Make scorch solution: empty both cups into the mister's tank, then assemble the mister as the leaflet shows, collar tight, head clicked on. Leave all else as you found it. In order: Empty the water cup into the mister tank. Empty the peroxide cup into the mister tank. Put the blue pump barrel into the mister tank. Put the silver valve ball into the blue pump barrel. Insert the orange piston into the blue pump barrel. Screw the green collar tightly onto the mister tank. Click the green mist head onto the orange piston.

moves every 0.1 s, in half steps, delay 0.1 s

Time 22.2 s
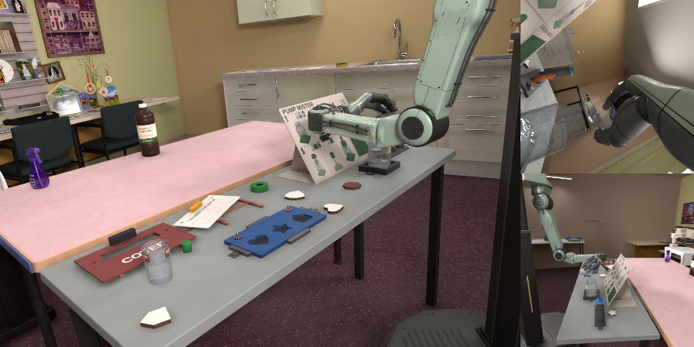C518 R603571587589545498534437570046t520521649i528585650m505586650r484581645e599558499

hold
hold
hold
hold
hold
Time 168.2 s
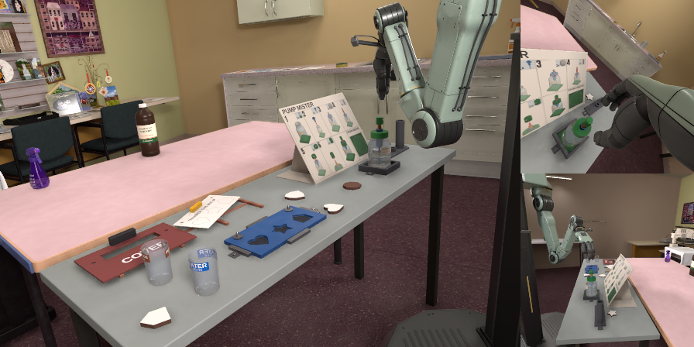C518 R598547586500600507531493595060t519517649i531595650m509595650r487549580e609561502

hold
hold
hold
hold
hold
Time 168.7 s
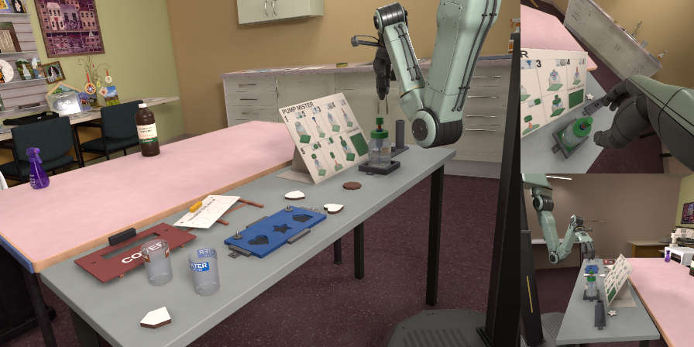C518 R598547586500600507531493595060t519517649i531595650m509595650r487549580e609561503

hold
hold
hold
hold
hold
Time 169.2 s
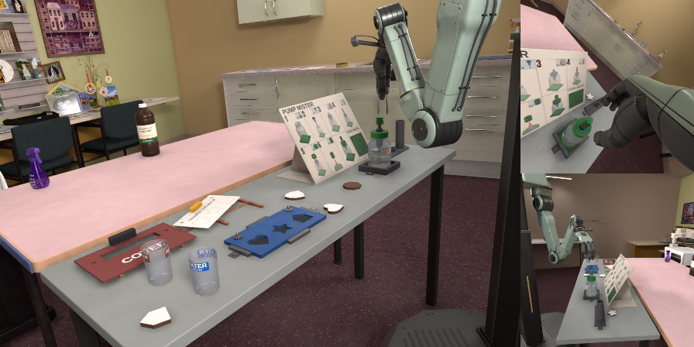C518 R598547586500600507531493595060t519517649i531595650m509595650r487549580e609561503

hold
hold
hold
hold
hold
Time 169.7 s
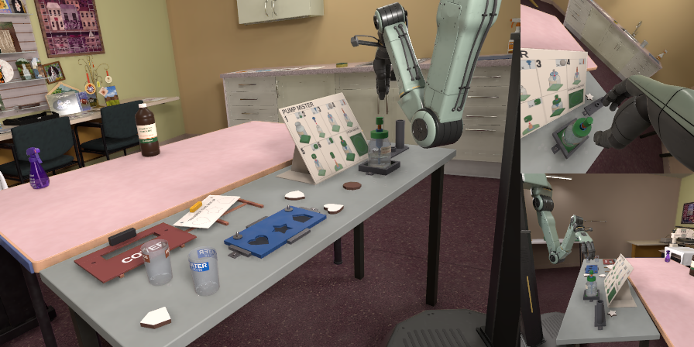C518 R598547586500600507531493595060t519517649i531595650m509595650r487549580e609561503

done
